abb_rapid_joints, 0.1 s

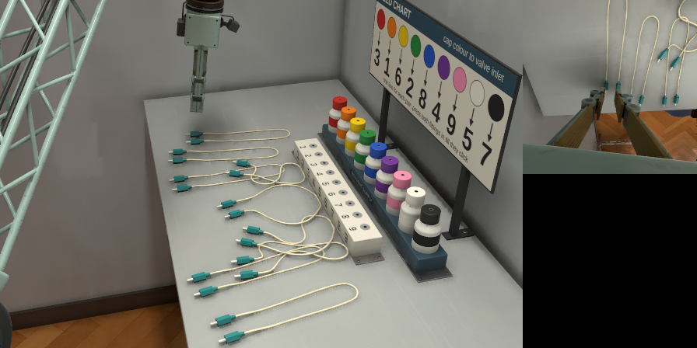R joints 31 47 70 8 67 -113, 845 -443 961, 1 14 -99, -98 19 2, 26. Torso joints 37. Base. Camera -559 -277 1630, 82 -19 -54, -24 -97 -1
MoveAbsJ [31.0,47.5,69.7,7.5,66.7,-113.1], vmax, fine, tool0;
g_MoveTo 25.7;
Set_torso [36.8];
Set_base [0.0,0.0,0.0];

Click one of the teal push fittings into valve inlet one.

MoveAbsJ [31.0,49.1,69.1,8.2,65.3,-117.6], vmax, fine, tool0;
